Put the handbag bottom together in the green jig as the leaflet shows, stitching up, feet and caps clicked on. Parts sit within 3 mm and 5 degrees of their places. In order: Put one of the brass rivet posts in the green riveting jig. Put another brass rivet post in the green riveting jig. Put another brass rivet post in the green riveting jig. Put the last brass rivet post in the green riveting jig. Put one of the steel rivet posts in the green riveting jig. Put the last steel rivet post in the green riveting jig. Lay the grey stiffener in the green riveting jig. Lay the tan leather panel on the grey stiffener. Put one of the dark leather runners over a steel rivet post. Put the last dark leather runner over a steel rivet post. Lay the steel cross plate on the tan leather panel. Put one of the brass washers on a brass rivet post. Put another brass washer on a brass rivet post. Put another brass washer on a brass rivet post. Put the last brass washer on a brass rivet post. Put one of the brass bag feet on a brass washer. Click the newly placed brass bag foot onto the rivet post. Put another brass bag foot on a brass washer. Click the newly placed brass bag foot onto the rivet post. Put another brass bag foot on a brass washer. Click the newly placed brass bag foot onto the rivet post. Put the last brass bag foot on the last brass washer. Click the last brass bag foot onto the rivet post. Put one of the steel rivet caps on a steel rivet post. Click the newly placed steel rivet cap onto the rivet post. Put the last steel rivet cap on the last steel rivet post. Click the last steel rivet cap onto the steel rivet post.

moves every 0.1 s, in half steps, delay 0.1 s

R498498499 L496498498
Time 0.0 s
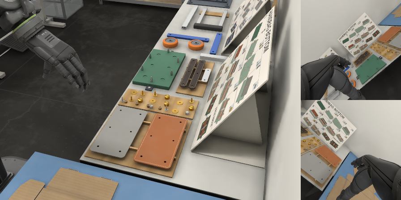C538 R452602403500600500595500468081t513490603i518589604m503590605r489590602l476588586e372551361 L471591531500600500405500532081t513510603i518411604m503410605r489410602l476412586e394564587

Lm500501500
Li498500500m500516499r500509501l500502501
R496500498 Li497500500m500537488r500536496l502520506
Li496500500m501547468r502554473l505545497
Li497500500m502536463r502545457l506552473
Lm501516473r502521461l504534460
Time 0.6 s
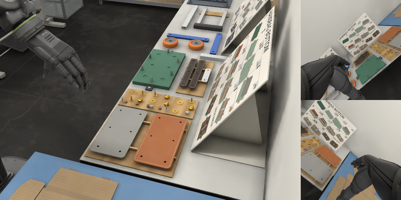C538 R452602403500600500595500468081t513490603i518589604m503590605r489590602l476588586e372551361 L471591531500600500405500532065t513510603i514411604m504455585r490457588l479445589e394564587

Li499500500m501504488
Lm500502494l500500488
Lm500501496r500500498l501500497
Rm500499500 Lm500500497r500500498l501500498
Ri498500500m500484499r500491501l500498501
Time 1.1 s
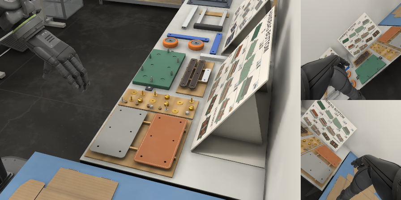C538 R452602403500600500595500468081t513490603i518589604m503590605r489590602l476588586e372551361 L471591531500600500405500532061t513511603i513411604m505464563r491467558l482468552e394564587

Ri496500500m500463488r500464495l502480506 Ll500500499
Ri496500500m501453468r502446473l505455497 Lr500499499l500500499
Ri497500500m502464463r502456456l506448473
Rm502484473l504466460 Ll500499499
Rm501496488
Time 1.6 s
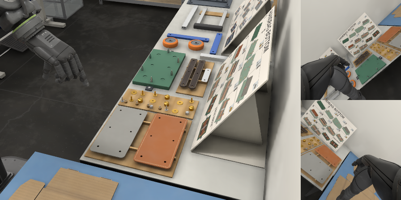C538 R452602403500600500595500468061t513490603i513589604m505538569r491533564l482532565e372551361 L471591531500600500405500532061t513511603i513411604m505463562r492466556l482468550e394564587

Rm500498494l500500488
Rm500499496r500500498l501500497
Rm500500497r500500498l501500498 B503503500
B509512500
Rr500500498 B518524500
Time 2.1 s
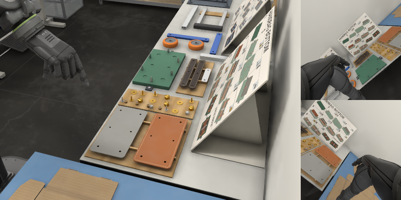C538 R453602403500600500595500468061t513489603i513589604m505536563r491533558l483532551e372551361 L472590531500600500405500532061t513511603i513411604m505463562r492466556l482467550e394564587

B526535500
Rl500501499 B531542501
L505504507 B534546501
Rr500501499 B535546500
B533543500
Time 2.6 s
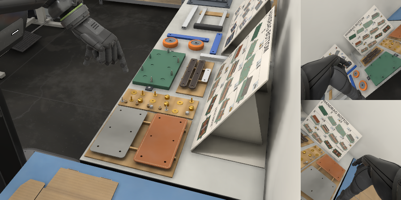C538 R475602419500600500595500468061t513489603i513589604m505537562r491533556l482533550e392551375 L494591547500600500405500532061t513511603i513411604m505463562r492466556l482467550e414563601

B528536501
B521527501
B512516500
hold
hold
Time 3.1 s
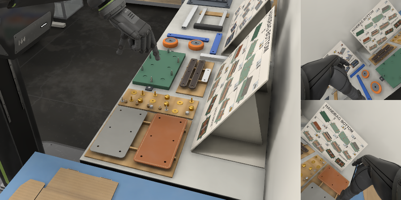C538 R491602430500600500595500468061t513489603i513589604m505537562r492534556l482533550e410551387 L510591558499600500405499532061t513511603i513411604m505463562r492466556l482467550e432564613

hold
hold
hold
hold
hold
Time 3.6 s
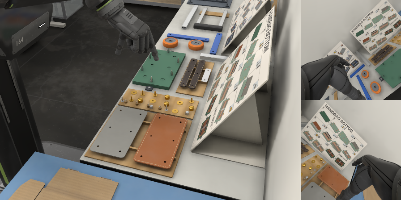C538 R491602430500600500595500468061t513489603i513589604m505537562r492534556l482533550e410551387 L510591557500600500405500532061t513511603i513411604m505463562r492466556l482467550e432564613

hold
hold
hold
hold
hold
